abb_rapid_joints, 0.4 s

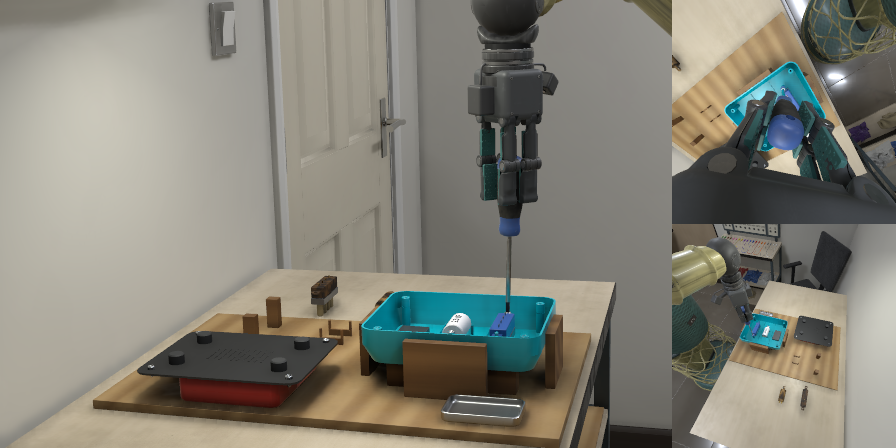R joints 135 31 71 119 -53 -79 41, 533 -3 1095, 0 1 -100, -60 80 0, 31. Torso joints 527. Base. Camera 394 1362 1339, 25 -95 -20, -97 -25 -4
MoveAbsJ [135.1,31.3,71.4,119.3,-53.2,-78.9,41.2], vmax, fine, tool0;
g_MoveTo 30.8;
Set_torso [527.4];
Set_base [0.0,0.0,0.0];

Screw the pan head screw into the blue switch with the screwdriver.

MoveAbsJ [144.1,27.4,60.8,119.1,-46.9,-71.3,88.1], vmax, fine, tool0;
g_MoveTo 0.3;
Set_base [-0.1,0.1,0.0];
